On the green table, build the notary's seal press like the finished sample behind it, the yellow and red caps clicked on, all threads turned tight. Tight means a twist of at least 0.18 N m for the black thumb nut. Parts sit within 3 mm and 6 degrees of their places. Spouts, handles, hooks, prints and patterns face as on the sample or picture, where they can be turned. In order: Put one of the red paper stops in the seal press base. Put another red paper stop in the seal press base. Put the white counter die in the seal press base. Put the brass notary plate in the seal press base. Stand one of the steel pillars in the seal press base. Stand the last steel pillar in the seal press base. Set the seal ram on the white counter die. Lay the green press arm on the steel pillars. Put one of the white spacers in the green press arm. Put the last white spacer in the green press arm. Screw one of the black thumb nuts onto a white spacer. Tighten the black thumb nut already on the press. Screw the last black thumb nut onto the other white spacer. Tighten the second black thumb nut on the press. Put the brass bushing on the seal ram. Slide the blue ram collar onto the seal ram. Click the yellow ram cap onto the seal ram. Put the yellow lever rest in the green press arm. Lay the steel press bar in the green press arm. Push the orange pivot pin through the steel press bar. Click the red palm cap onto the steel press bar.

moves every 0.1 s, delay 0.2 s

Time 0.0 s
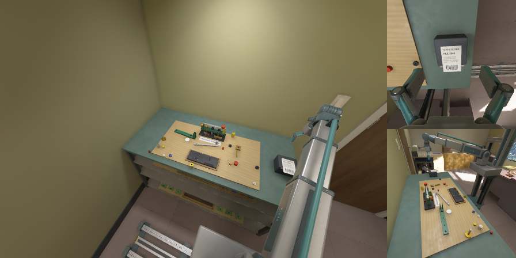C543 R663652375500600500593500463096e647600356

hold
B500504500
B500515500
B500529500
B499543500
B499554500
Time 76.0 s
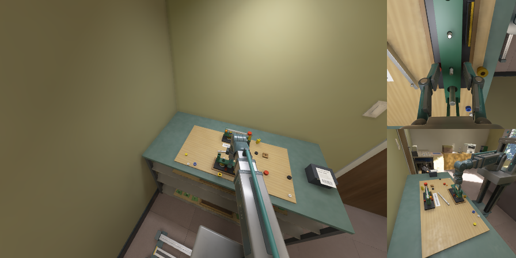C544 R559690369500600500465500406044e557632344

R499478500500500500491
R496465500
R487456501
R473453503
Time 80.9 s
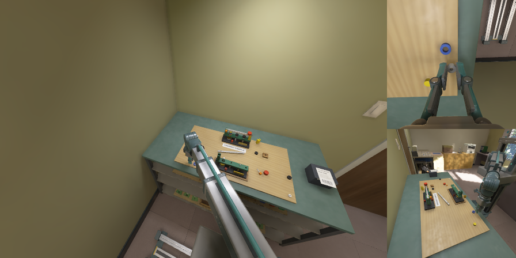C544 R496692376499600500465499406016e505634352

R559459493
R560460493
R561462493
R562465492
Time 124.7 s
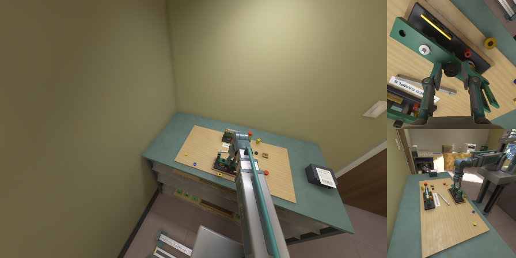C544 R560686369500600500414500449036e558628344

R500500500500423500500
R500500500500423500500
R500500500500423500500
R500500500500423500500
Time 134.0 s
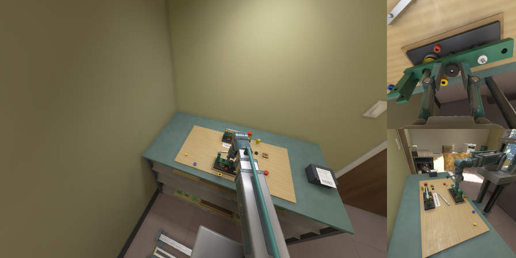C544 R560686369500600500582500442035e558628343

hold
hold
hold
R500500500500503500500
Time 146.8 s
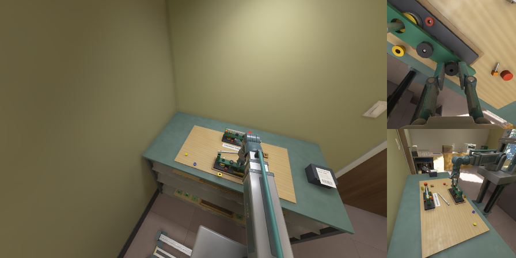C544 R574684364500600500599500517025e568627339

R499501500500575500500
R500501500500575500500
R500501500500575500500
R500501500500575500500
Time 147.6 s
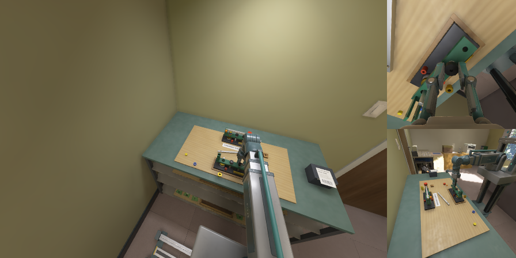C544 R574684364500600500516500401025e568627339

R500501500500575500500
R500501500500575500500
R500501500500575500500
R500501500500575500500
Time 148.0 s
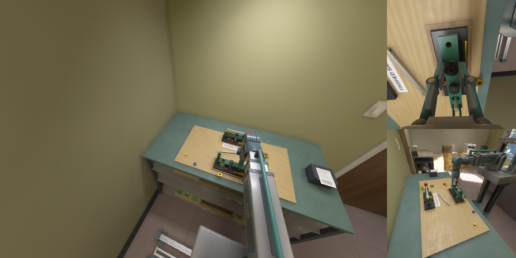C544 R574684364500600500441500419025e568627339

R499501500500571500500
R499501500500553500500
hold
R500501500500514500500
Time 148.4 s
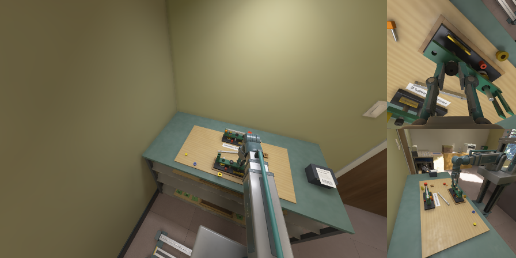C544 R574684364500600500402500483025e568627339

hold
hold
hold
R499501500500501500510
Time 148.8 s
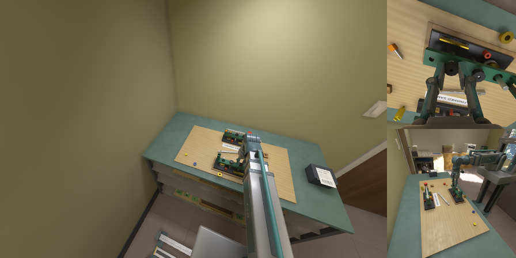C544 R574684364500600500400500501025e568627339

hold
hold
hold
hold
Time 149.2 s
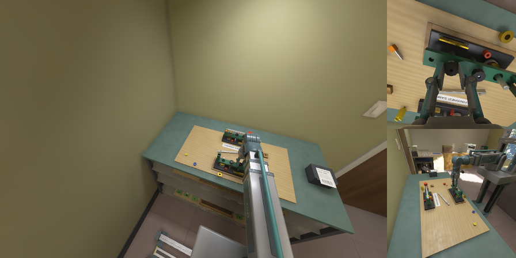C544 R573685364500600500400500502035e568627339

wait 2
R500501500
R500502500500496500500
R500502500500478500500
R500502500500457500500
R500501500500440500500
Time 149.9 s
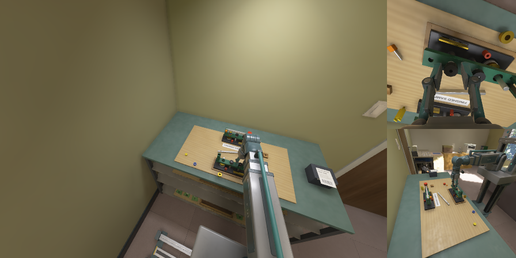C544 R573685364500600500400500497035e568628339

R500500500500431500500
R500500500500428500500
R500500500500427500500
R500500500500426500500
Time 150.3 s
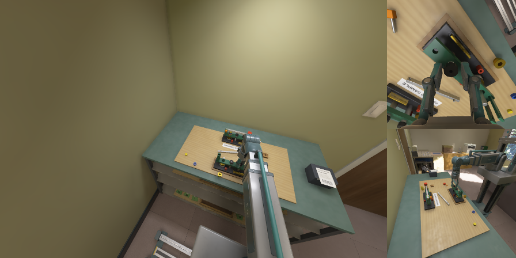C544 R573685363500600500424500436035e568628339

R500500500500426500500
R500500500500426500500
R500500500500426500500
R500500500500426500500
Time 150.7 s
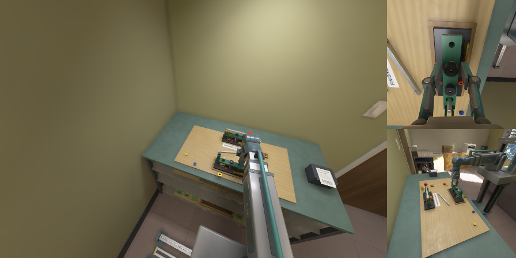C544 R573685363500600500491500400035e568628339

R500500500500426500500
R500500500500426500500
R500500500500426500500
R500500500500426500500
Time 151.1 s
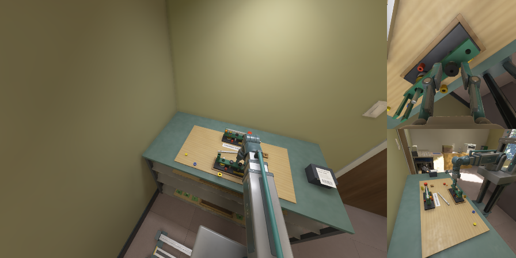C544 R573685363500600500564500424035e568628339

R500500500500426500500
R500500500500426500500
R500500500500426500500
R500500500500426499500
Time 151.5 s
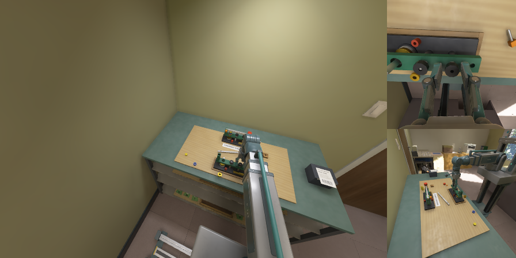C544 R573685363500600500600500492035e568628339

R500500500500426499500
R500500500500426500500
R500500500500426500500
R501500500500427500500
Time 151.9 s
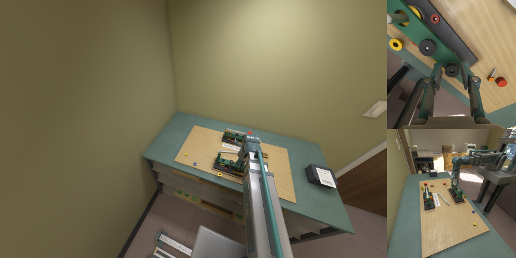C544 R573685363500600500576500565035e568628339

R500500500500427500500
R500500500500426500500
R500500500500426500500
R500500500500426500500
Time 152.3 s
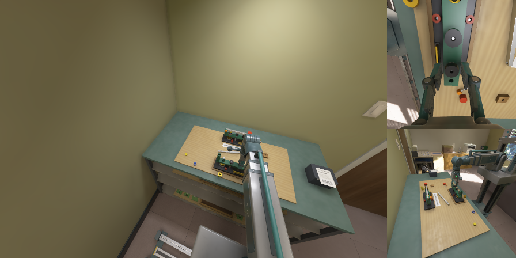C544 R573685363500600500509500600035e568628339

R500500500500426500500
R500500500500426500500
R500500500500430500500
R500500500500448500500
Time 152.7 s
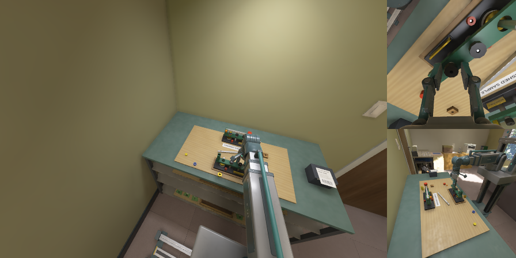C544 R573685363500600500436500576035e568628339

R500500500500469500500
hold
R500500500500495500465
hold
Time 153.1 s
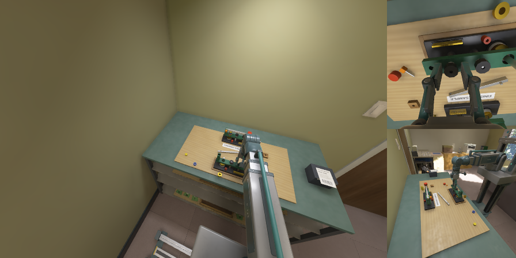C544 R573685363500600500409500541035e568628339

hold
hold
hold
hold
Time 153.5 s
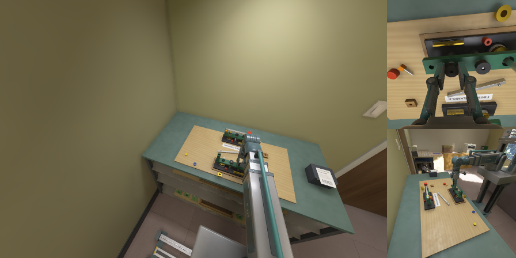C544 R574685363500600500408500540024e568628339

R500500500500504500500
R500500500500522500500
R500500500500543500500
R500500500500560500500
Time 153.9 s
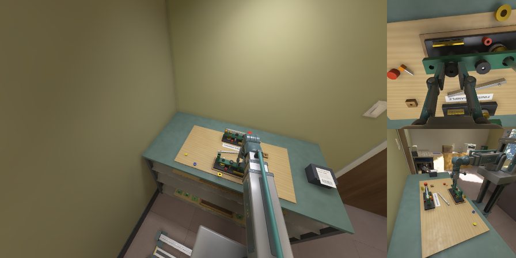C544 R574685363500600500410500544023e568628339

R500500500500569500500
R500500500500572500500
R500500500500573500500
R500500500500574500500
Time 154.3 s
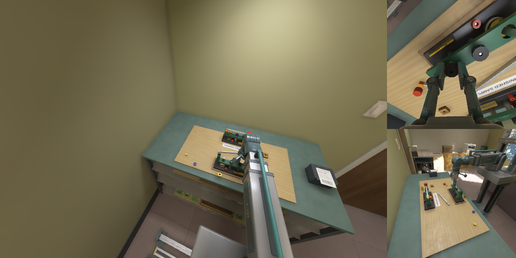C544 R574685363500600500457500590023e568628339

R500500500500574500500
R500500500500574500500
R500500500500574500500
R500500500500574500500
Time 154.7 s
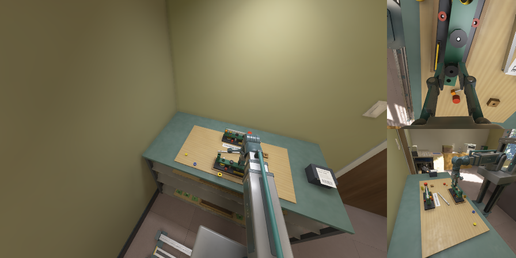C544 R574685363500600500533500594023e569628339

R500500500500574500500
R500500500500574500500
R500500500500574500500
R499500500500574500500
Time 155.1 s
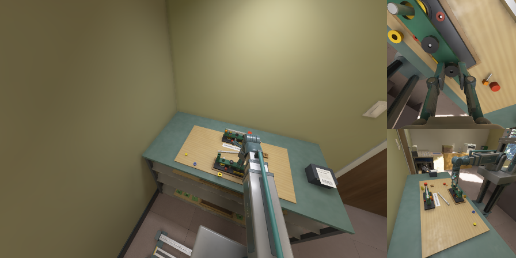C544 R574685364500600500590500543023e569628339

R499500500500574500500
R499500500500574500500
R499500500500574500500
R499500500500574500500
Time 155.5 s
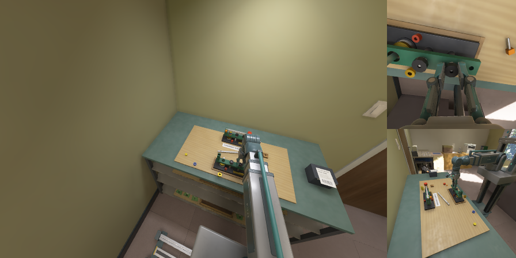C544 R574685364500600500594500467023e568628339

R499500500500574500500
R499500500500574500500
R499500500500574500500
R499500500500574500500
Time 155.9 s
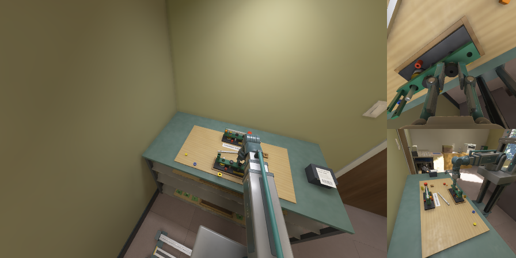C544 R574685364500600500543500410023e568628339

R499500500500574500500
R499500500500574500500
R499500500500574500500
R499500500500574500500
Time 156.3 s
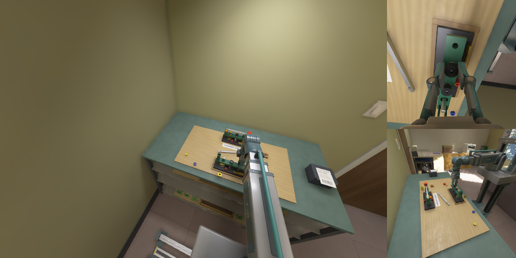C544 R574685363500600500466500406023e568628339

R499500500500574500500
R499500501500574501500
R499500501500570501500
R499500501500552501500
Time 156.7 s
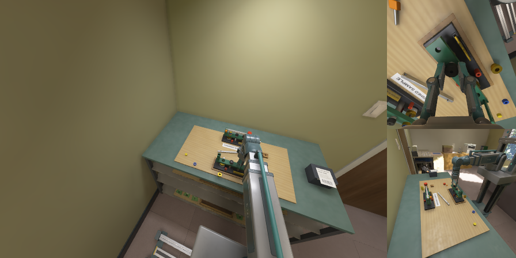C544 R574685363501600500410501457023e568628339

R499500501500531501500
hold
hold
hold
